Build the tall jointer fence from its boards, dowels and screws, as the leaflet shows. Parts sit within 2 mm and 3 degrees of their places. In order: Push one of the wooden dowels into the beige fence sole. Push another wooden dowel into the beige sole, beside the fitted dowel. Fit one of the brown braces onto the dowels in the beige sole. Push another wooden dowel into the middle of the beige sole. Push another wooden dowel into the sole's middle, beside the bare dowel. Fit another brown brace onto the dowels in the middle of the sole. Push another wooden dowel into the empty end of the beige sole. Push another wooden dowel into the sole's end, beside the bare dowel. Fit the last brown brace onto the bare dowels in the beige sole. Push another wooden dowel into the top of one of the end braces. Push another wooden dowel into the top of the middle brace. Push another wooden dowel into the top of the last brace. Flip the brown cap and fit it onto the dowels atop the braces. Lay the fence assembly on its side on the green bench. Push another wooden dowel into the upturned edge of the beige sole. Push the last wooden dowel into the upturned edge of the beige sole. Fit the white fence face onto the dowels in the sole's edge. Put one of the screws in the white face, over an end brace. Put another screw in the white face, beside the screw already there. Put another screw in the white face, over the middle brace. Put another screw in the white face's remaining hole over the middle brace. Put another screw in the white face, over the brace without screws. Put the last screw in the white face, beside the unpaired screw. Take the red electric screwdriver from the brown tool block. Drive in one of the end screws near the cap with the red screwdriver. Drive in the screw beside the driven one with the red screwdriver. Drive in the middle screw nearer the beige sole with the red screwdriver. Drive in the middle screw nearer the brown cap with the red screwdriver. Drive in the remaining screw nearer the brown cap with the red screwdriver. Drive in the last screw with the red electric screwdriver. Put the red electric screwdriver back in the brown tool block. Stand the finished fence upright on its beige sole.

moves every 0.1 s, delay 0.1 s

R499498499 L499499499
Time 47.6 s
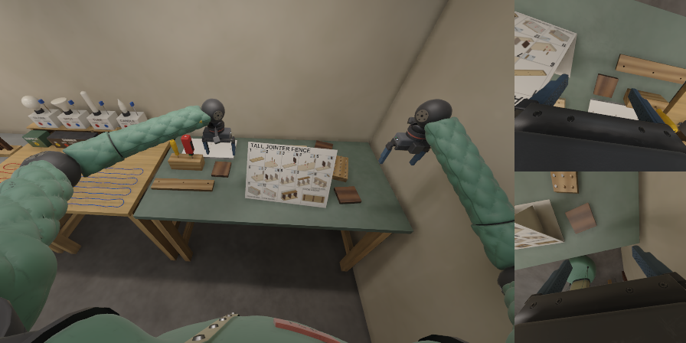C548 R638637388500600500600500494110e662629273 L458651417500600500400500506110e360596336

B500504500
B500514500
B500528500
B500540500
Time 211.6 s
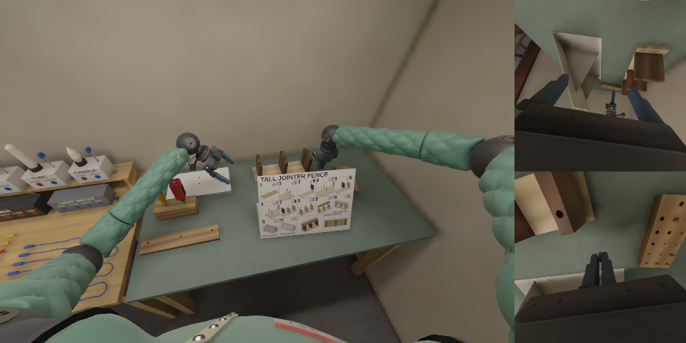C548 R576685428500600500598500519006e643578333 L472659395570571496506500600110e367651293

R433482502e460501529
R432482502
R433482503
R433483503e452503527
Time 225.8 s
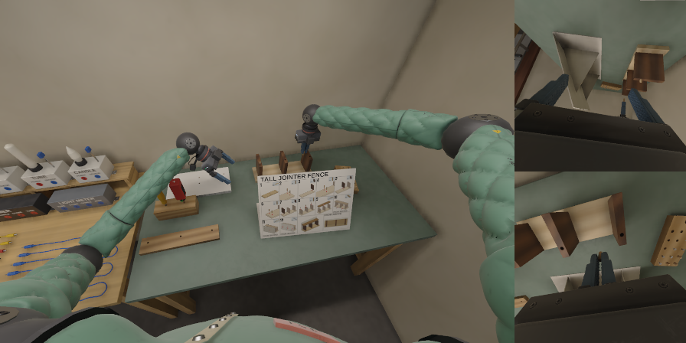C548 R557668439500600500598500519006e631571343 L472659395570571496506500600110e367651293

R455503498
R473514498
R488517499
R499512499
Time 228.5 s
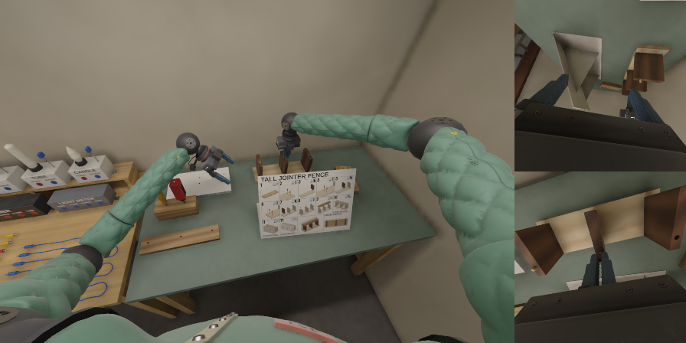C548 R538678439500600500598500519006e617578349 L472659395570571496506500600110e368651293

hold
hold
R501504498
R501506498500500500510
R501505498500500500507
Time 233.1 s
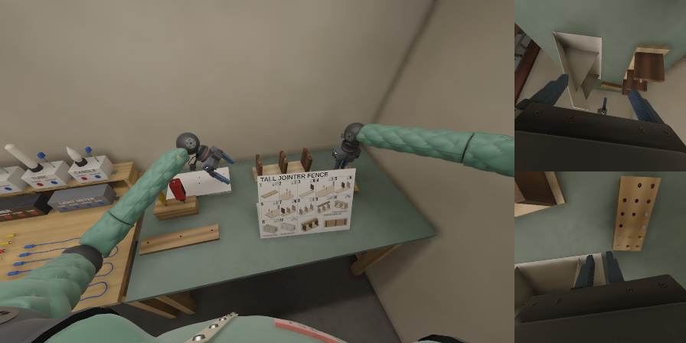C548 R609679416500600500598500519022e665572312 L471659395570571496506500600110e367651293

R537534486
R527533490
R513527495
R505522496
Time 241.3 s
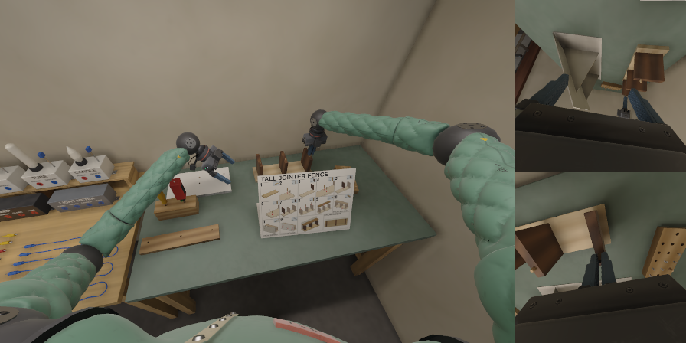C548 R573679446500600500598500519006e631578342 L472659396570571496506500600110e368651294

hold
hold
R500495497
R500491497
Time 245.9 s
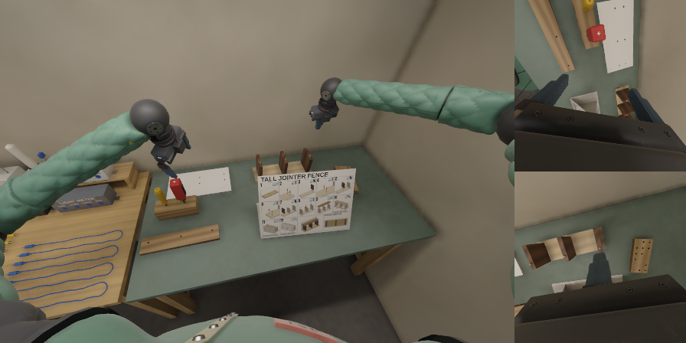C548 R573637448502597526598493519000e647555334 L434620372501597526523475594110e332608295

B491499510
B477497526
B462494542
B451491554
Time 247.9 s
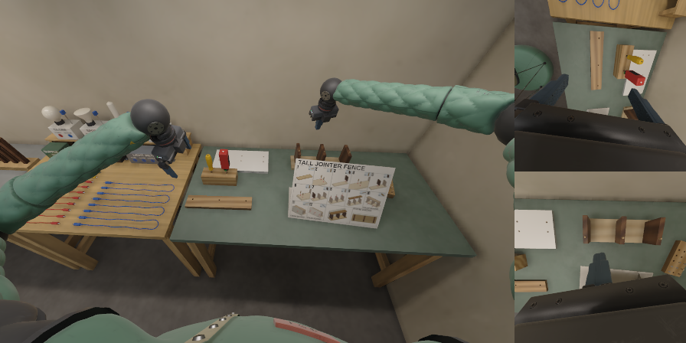C548 R573637448502597525598493519000e646556334 L434620373501597525523475594110e332608295

L500526503497498500500
R501496496 L501536507497497500492
L501547512496496500500
L501556516494495500495
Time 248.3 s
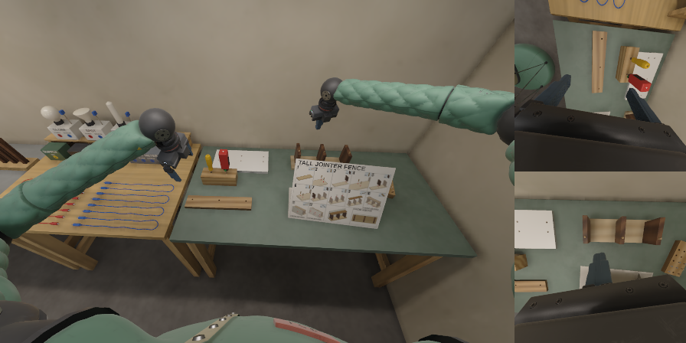C548 R573637448502597526598493519000e647555334 L434633376501598521519479596102e334614294

L501560517493495500500
L502562518494495500497
L501563517494495500500
L501561516494495500500
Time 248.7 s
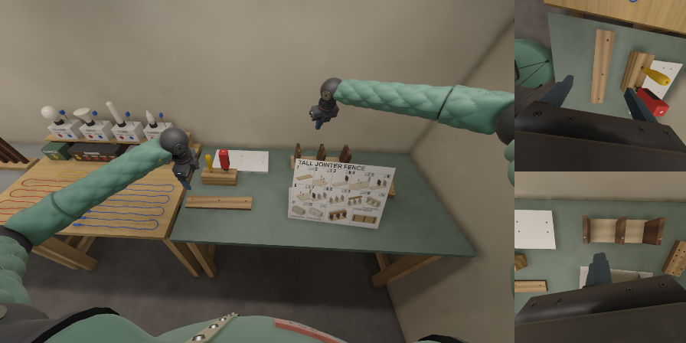C548 R573637448502597526598493519000e647555334 L434656382500599512513488598094e339622293

L501559514494495500500
L501559515494495500500
L500552512495496500500
L501544508497498500500
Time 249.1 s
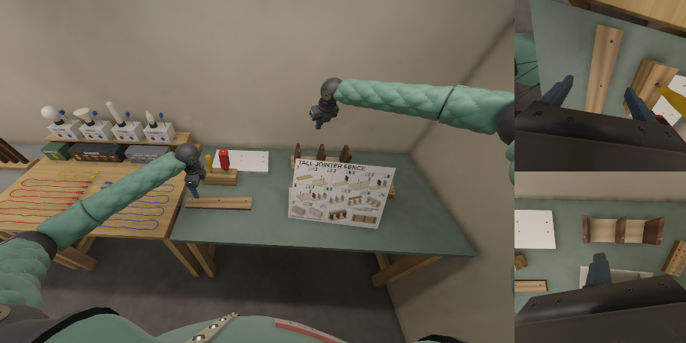C548 R573637448502597526598493519000e647555333 L434682389499600502506498600094e348631295

L501533504499499500500
L501523501
L500510500
L500502499
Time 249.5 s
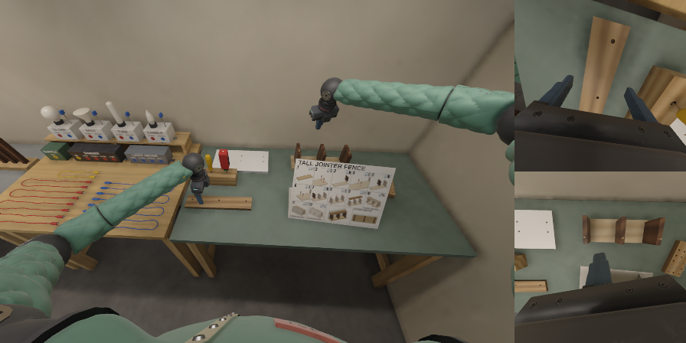C548 R573637447502597526598493519000e647555333 L434697391500600499504501600094e352637294

hold
hold
hold
hold
hold
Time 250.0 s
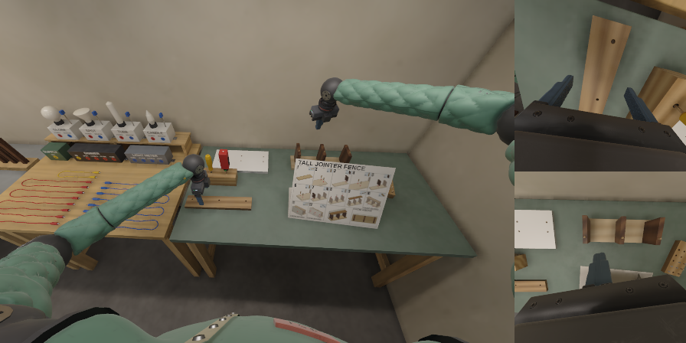C548 R573637448502597526598493519000e647555333 L434698392500600500504501600094e352637294

L500498499
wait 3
L507502498
L516506497
L524510497
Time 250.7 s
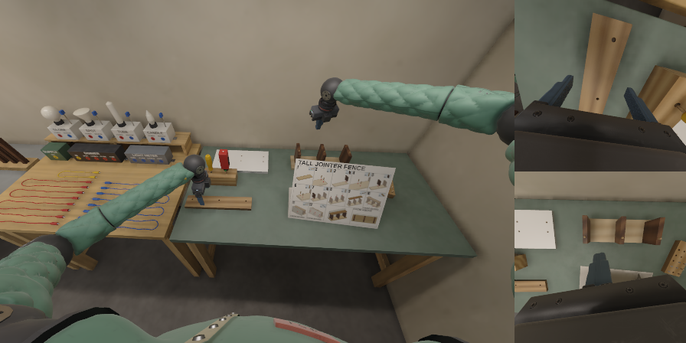C548 R573637448502597526598493519000e647555333 L435699391500600499504501600094e353637295

L526512497
L522514497
L514516497
L507517498e511506505
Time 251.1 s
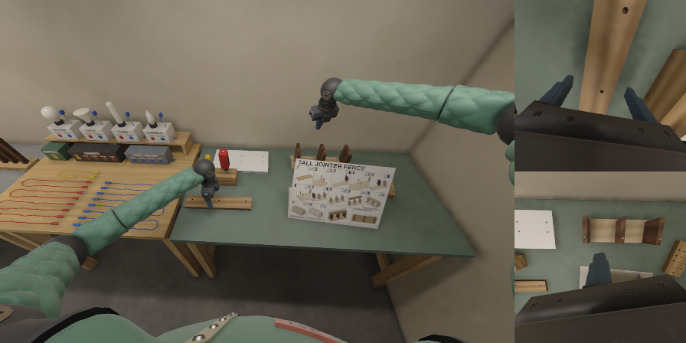C548 R573637447502597526598493519000e646555333 L445706390499600500504501600094e360643296

L503517498
L500516499
L500515499
L500508499
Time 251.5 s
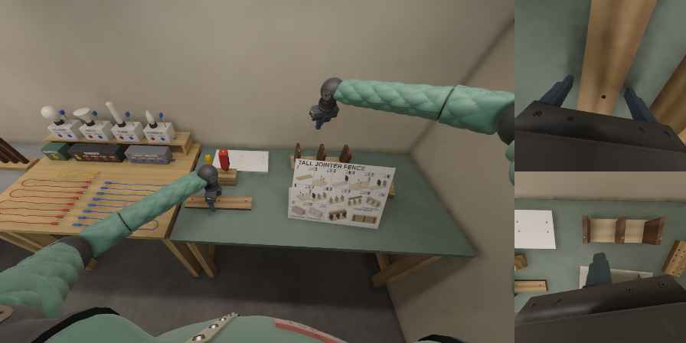C548 R573637447502597526598493519000e647555333 L446713390500600499504501600094e362644296

hold
L500498499
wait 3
L500499499501500500460
L500499499501500500460
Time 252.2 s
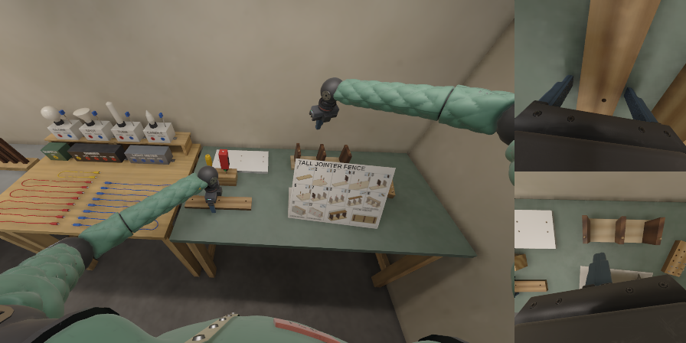C548 R573637447502597526598493519000e646555333 L446714390500600500504500600094e362645296

L500499499500500500460
L500498499500500500460
L500498499500500500460
L500498499500500500490
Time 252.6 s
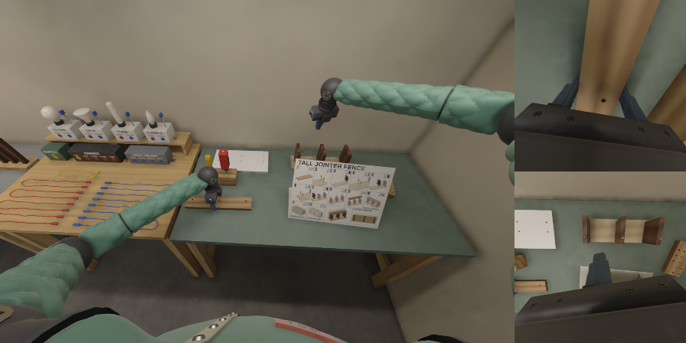C548 R573637447502597526598493519000e647555333 L446715390500600500504500600070e362645296

L500498499500500500490
L500498499500500500490
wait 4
R500497494501501504513 L500487499
R499496488503503508540 L501474499500500499500
R500495482504505514500 L506459499500502498500
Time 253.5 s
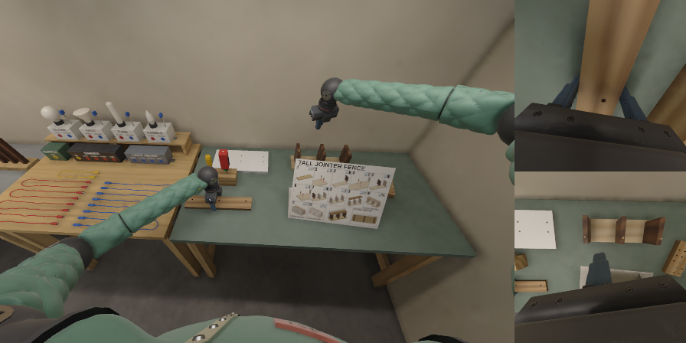C548 R573637446498596527598497518008e650556330 L446712390500600500504500600070e361644296

R500493477505506518540 L513450496500505496500
R501492472507508523538 L529444494501512489500
R500490470508509526540e533519462 L543444490501519483500
R500490469508510528522e533520458 L550443489501523480500
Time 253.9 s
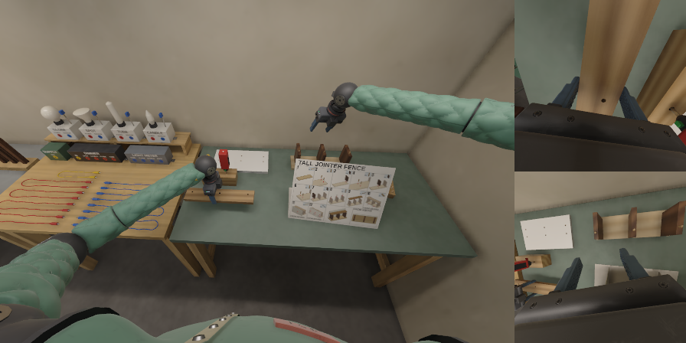C548 R572634438480592534598518510078e660560320 L452695389507600500512499599070e359641298

R499489470508510529500e530521457 L552443488501524479500
R499489471508509529500e526522458 L551445488501524479500
R499488469507508529500 L550444488501524479500
R499488462504506530500 L550443487500524479500
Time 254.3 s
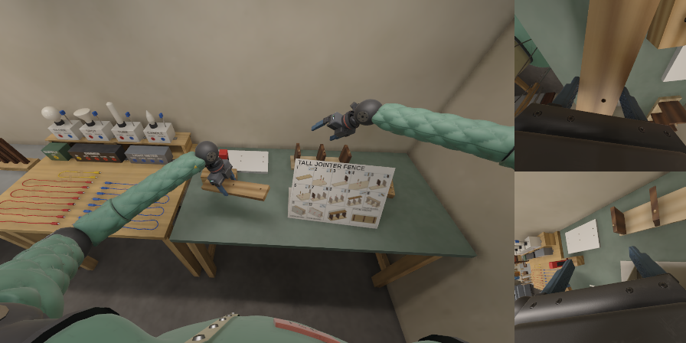C548 R572630425449570550581559501100e677569296 L475669384538592493547487588070e362640305

R499485458502503530500 L548444487500523480500
R500487465501501525500 L539455489501518483500
R500490474501500519500e507520475 L530465493501514487500
R498492480500500516500e503521482 L524471494500512489500
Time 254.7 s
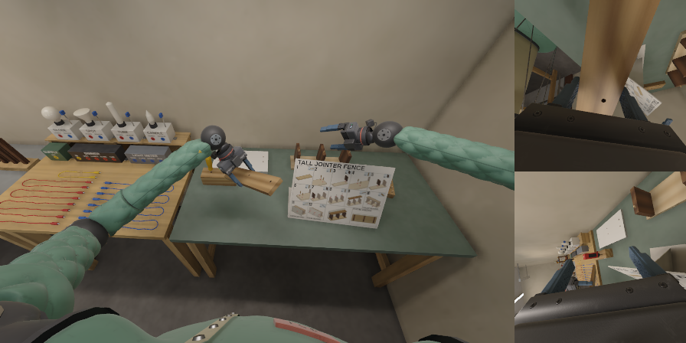C548 R572625412431547554556583499100e683574281 L491651380555582481564474572070e369641311

R498492481500500515500e501527481 L522472495500512489500
R498493481500500515500e499534480 L523474496500512489500
R500492482501500514500e498534480 L523476499501511490500
R500492482501500514500e496535481 L524477499501511490500
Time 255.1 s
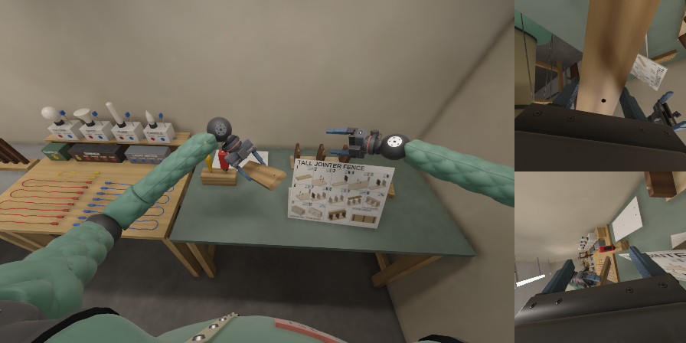C548 R572623404422531555537593499100e685583271 L501640378562573471571463560070e377642316

R500492482500500514500e495535481 L522478500500511490500
R499492484500500515500e493536483 L524478502501511489500
R497492486501500515500 L530477508503511485500
R496492487501500516500 L536476512505511482500
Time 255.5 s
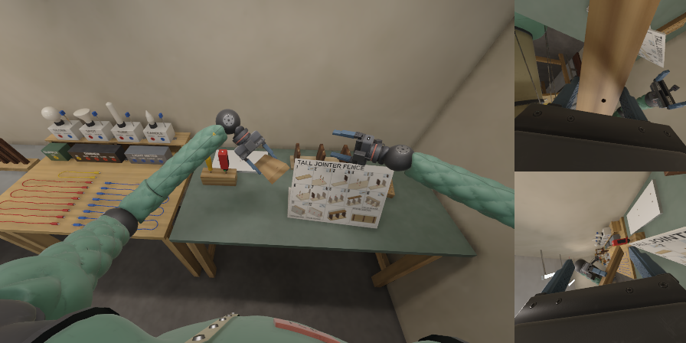C548 R572620398418515555517599499100e685594261 L512631379567563461574451547070e387643322

R492494491500500512500 L542477520507511477500
R486496499500500506500 L548479529509509473500e561510513
R485496503 L552483538511508470500e570509513
Re492512509 L552488544511507470500e573503515
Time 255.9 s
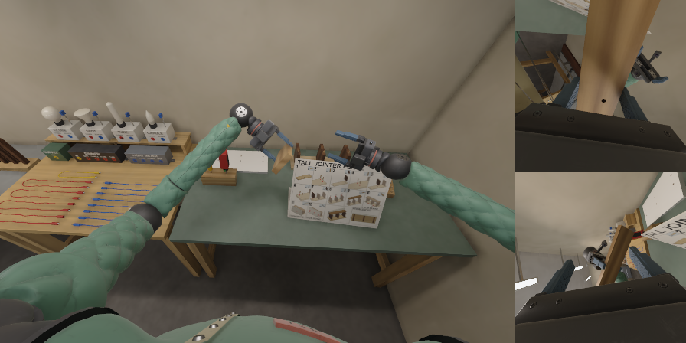C548 R569618395417501555500600499100e680607258 L532622390579541454557422527070e413648329

R497499499 L551492546511507471500e575495518
L548493545510506473500e575487520
L542494540509505476500
L536495534508505479500
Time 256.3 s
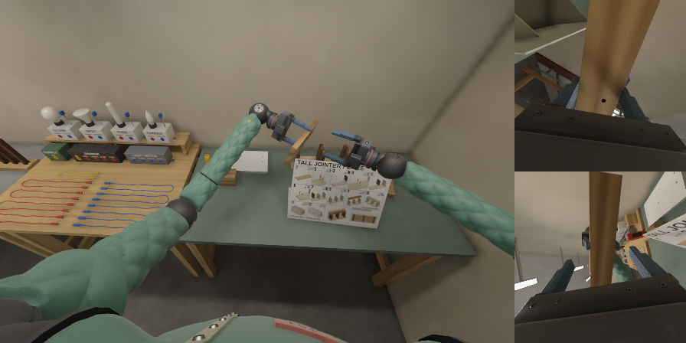C548 R567618395417501555500600499100e679608257 L550619407585518450526404511070e435646333

L525495524506503484500
L517495516504502489500
L509498509502501494500
L502497503
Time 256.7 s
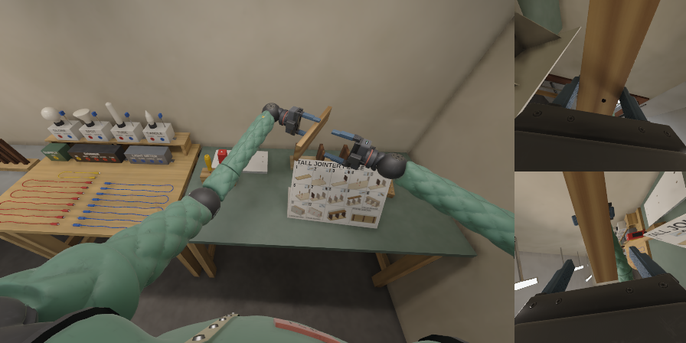C548 R567618395416501555500600499100e679608257 L562618418584502446502400501070e453639339

hold
L498498499
hold
hold
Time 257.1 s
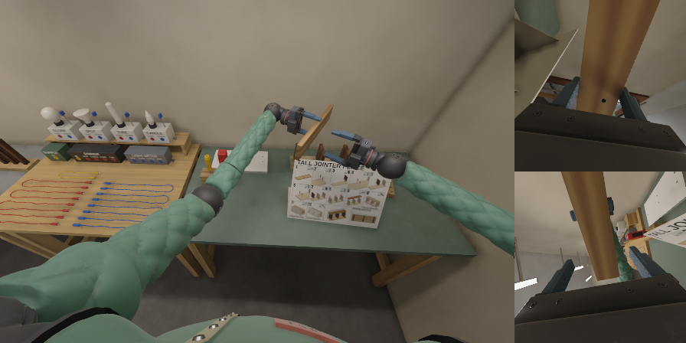C548 R567618395416501555500600499100e679608257 L564618419584500445500400500070e455637340

hold
R497499499 L497498499
R496498499
hold
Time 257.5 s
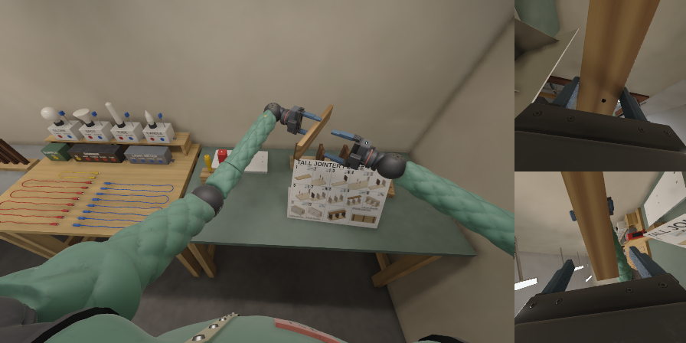C548 R566618395416501555500600499100e679608257 L563618420584501445501400500070e454637340

hold
R499499498
hold
hold
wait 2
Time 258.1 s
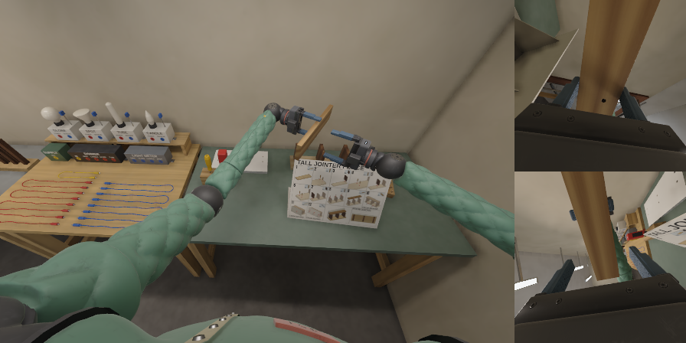C548 R566618395416501555500600499100e679608257 L563618420584501445501400500070e454637340

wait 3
R498498498
hold
hold
R499498499
R499498500
R498498508
R495498518500500501500e486518519
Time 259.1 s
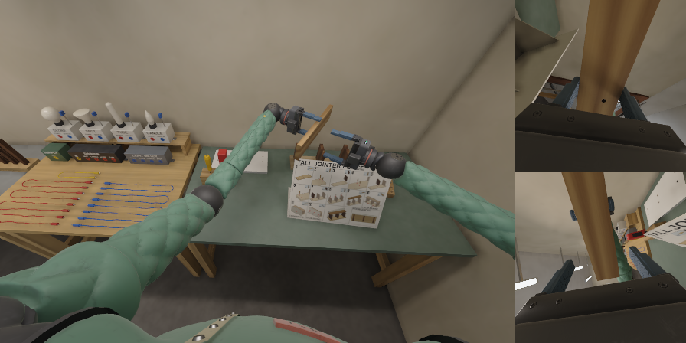C548 R566618395416501555500600499100e679608257 L563618420584501445501400500070e454637340

R491499529e477530527
R488499537501500501500e469537533
R484498533e470532532
R479499523e473526527
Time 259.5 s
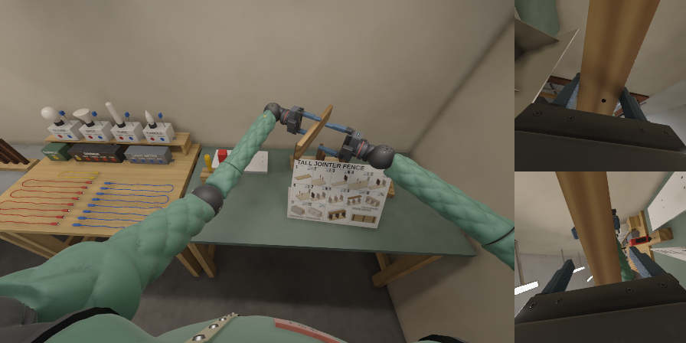C548 R563618408416499555499600500100e672617266 L563618420584501445501400500070e454637340

R480498513e480517522
R484497507
R490497503
hold
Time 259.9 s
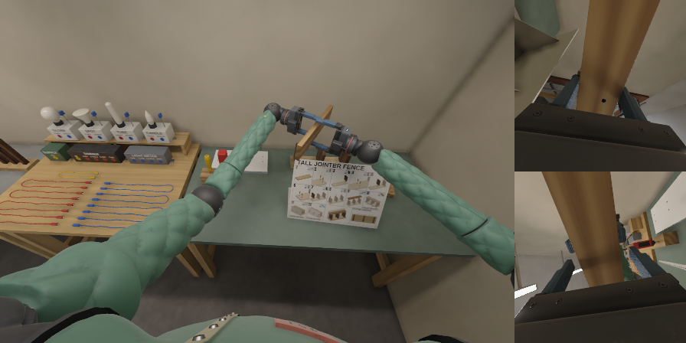C548 R556618414416499555499600500100e665623273 L563618419584501445501400500070e455637340

hold
R499499499500500500460
R499498499500500500460
R499498499500500500460
R499498499500500500460
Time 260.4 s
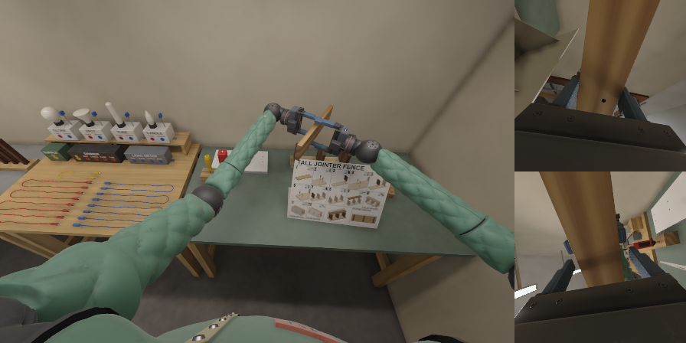C548 R556618414416499555499600500077e665624274 L563618419584501445501400500070e455637340

R498498499500500500490
R498498499500500500490
R499498499500500500490
hold
L498497498500501499500
L498497498
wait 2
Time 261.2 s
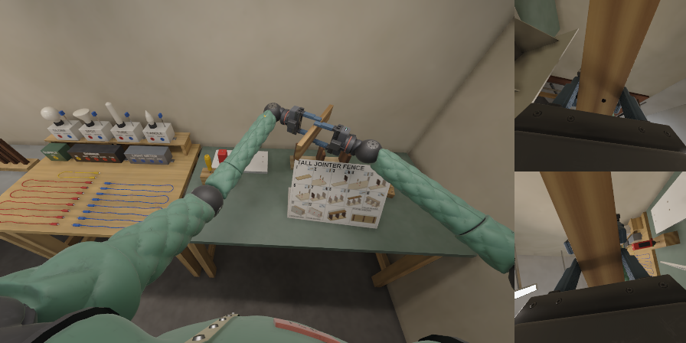C548 R556618414416499555499600500070e665623274 L563618419584500445500400500070e455637340

hold
L498498498500500500530
hold
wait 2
L499498499
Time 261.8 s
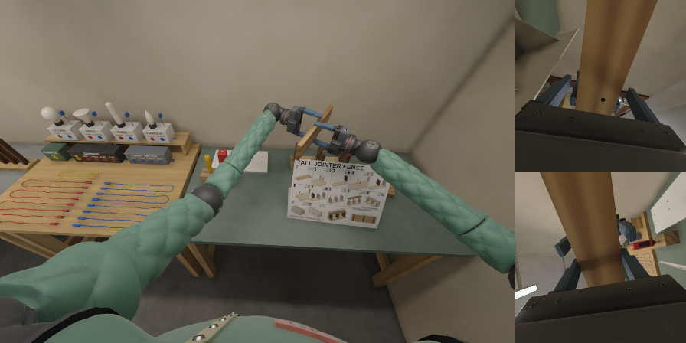C548 R556618414416499555499600500070e665624274 L563618419584501445501400500100e454637340

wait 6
L498498498
hold
hold
hold
R507498493 L491498504
R516497489501500498500 L481498509
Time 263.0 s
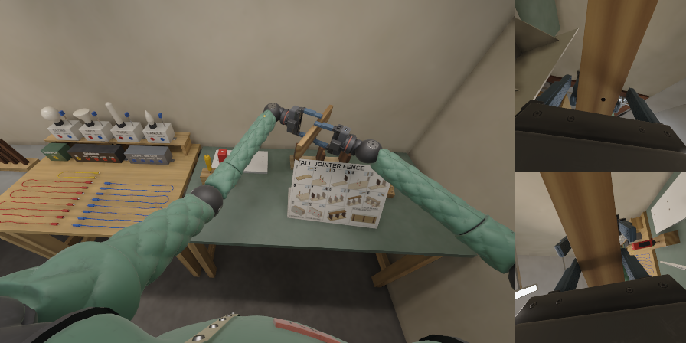C548 R556618414416499555499600500070e665624274 L563618419584500445501400500100e454637340

R520496497503498492500 L470497514501500501500
R518493511506496485500 L465494514503499503500
R516491525509494478500e500478532 L461490507508497511500e472489511
R515491532510494474500e496477539 L463487496513495519500e460491508
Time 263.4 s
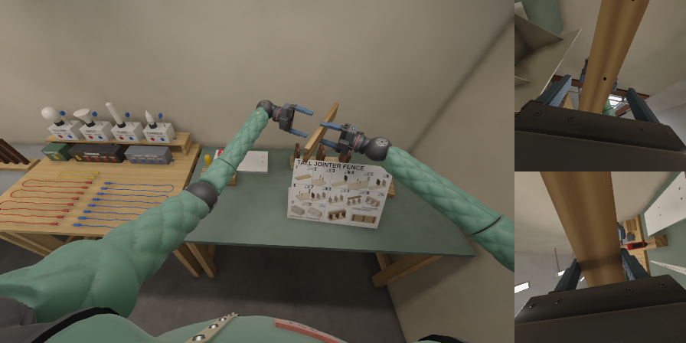C548 R563617415415506552509599504070e668618274 L553617425584503446503400498100e448635343

R516490536510493471500e493474543 L462483489516493524500e451488509
R517491535510493471500e491473543 L462481486516493524500e451482510
R518496536511493471500e488476543 L461481486516493525500e453477512
R518503535511493472500 L462481487516494525500e457473512
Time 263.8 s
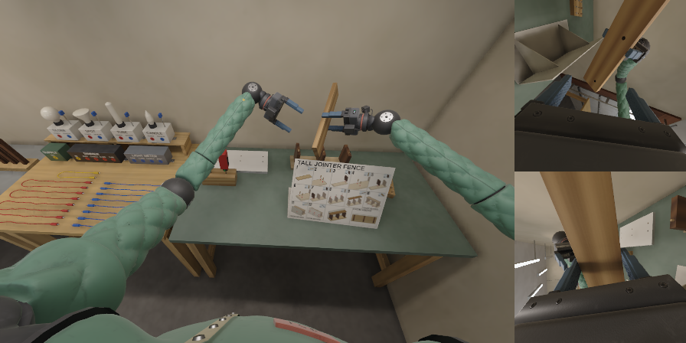C548 R570615429417532546546586521070e669606287 L538612421582539458534408480100e427632344

R518511533510491473500 L462481488516494525500
R516516530509488475500 L461481488516494524500
R513520525506483477500 L459480488516493524500
R510521521503479478500 L458478488516493525500
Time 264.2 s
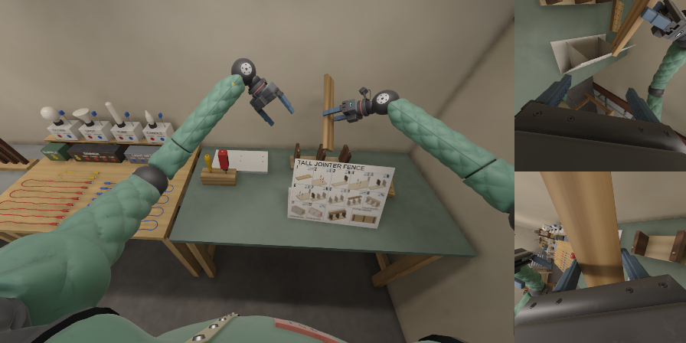C548 R579621445430559540571555544070e661597305 L520604416561577481569437465100e402617349

R510523519502477479500 L457477488517493526500e466454512
R511526518502477479500 L458476488516494525500e464443513
R512529517502477479500 L460478488515494523500e464437511
R512532518502476479500 L463478489514494521500e468434509
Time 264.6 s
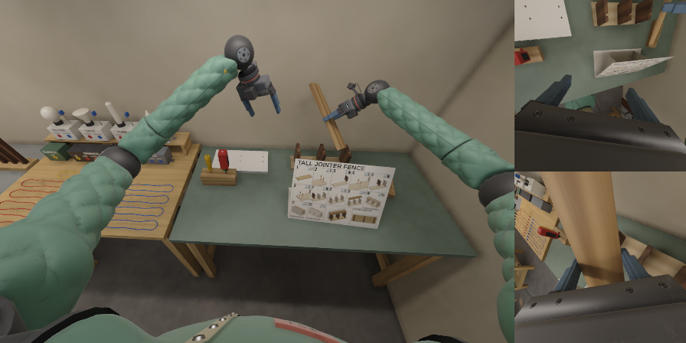C548 R584630452439576522567535565070e653594317 L506596412534594504588470462100e390602351

R512534518502477480500 L470482491511496518500e477443506
R512535519502478480500 L476485493508497514500e484452504
R513537520502477479500 L483488494506498510500e491465503
R513537520502476479500 L488492496504498506500e496478502
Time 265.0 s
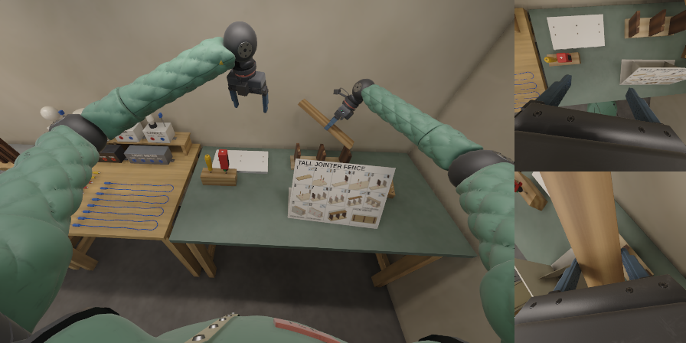C548 R591648462462593505545514588070e634588335 L492588409505597524594503467100e376573353

R513535520503477479500 L494496497e501491502
R512535519503477480500
R510531515502481483500 L499498498500500500500
R507527510502486487500 L499498498
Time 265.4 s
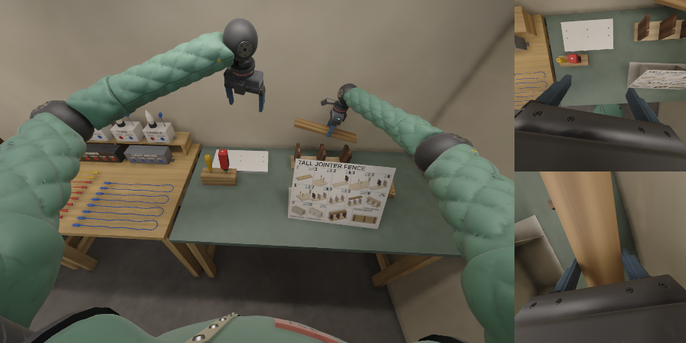C548 R597663470490599499515503599070e617587345 L490587408502597526594507468100e375570353

R504524504502492492500
R501521499501497497500
R499512497
hold
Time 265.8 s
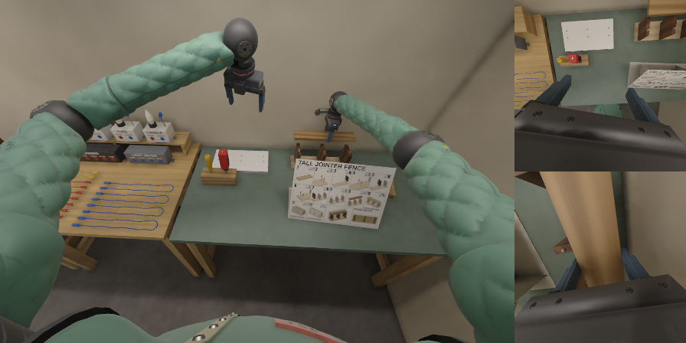C548 R599672473500600500505500600070e611589347 L490587407501597526594507468100e376570353

hold
hold
hold
hold
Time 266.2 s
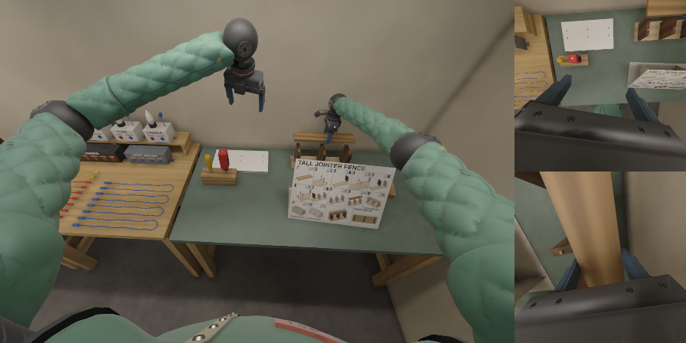C548 R599674473500600500505500600070e610590348 L490587408501597526594507468100e375570353

hold
L501498498
hold
hold
hold
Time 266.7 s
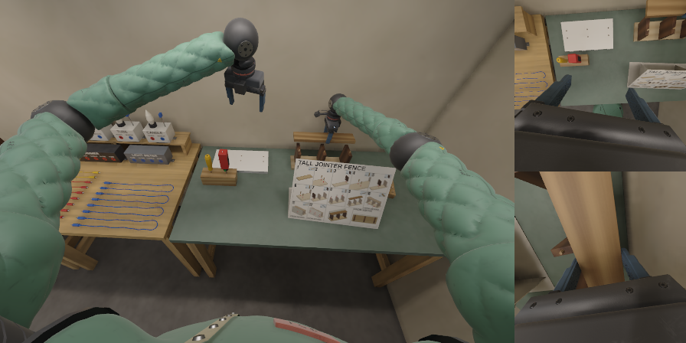C548 R599674473500600500505500600070e610590348 L491587408501597526594507468100e376570353

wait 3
R499498488
R499501478e508505495
R501503470e519506489
R499502467e520507487 L501498498
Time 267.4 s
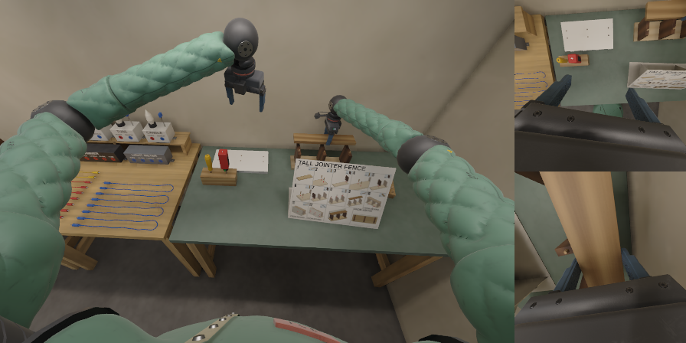C548 R599675469500600500505500600070e617590344 L491587407502597526594507468100e376570353

R499502469
R498502475
R498503486500501500500
R498504494
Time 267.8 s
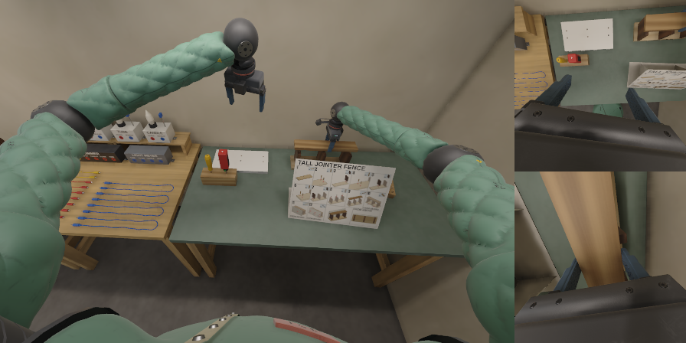C548 R598677458500600500505500600070e630592337 L490587408501597526594507468100e375570353

R498504499
R499504499
R500504498
R500505498
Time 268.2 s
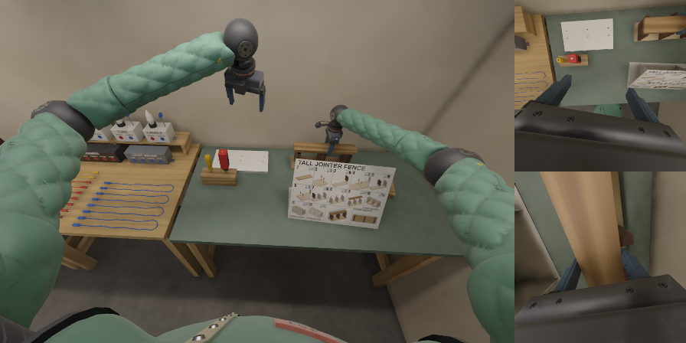C548 R598680456500600500506500600070e631593336 L491587408501597526594507468100e376570353

R500506498
hold
hold
hold
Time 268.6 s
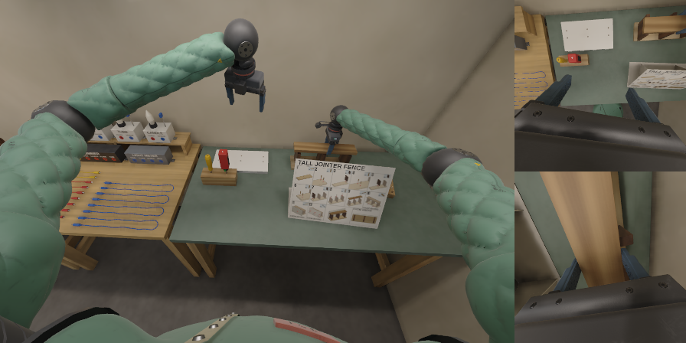C548 R598680458499600500506500600070e630594337 L491587408501597526594507468100e376570354

R500502497
R500499497
hold
R501500496
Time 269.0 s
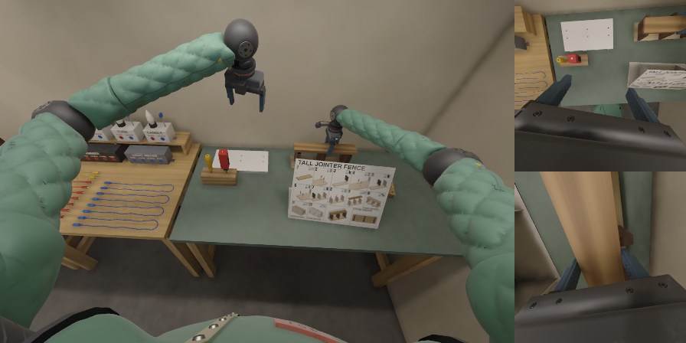C548 R598679457500600500506500600070e630594336 L491587408501597526594507468100e376570354

R501502496
R500505496
R500504497
hold
